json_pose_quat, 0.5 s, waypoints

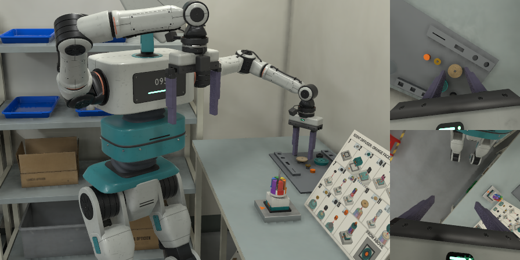R 431 -93 1166, 0 0 -100, 0 100 0, 128. L 240 634 825, 0 0 -100, -99 -14 0, 60. Base. Camera 1350 -830 1514, -74 60 -31, 62 78 1
{"right": {"position": [0.431, -0.093, 1.166], "rotation": [0.000, 0.000, -1.000, 0.000], "gripper": 0.128}, "left": {"position": [0.240, 0.634, 0.825], "rotation": [0.001, 0.754, -0.656, 0.003], "gripper": 0.060}, "base": [0.000, 0.000, 0.000]}

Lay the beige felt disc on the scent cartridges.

{"left": {"position": [0.240, 0.635, 0.813], "rotation": [0.001, 0.754, -0.656, -0.001]}}
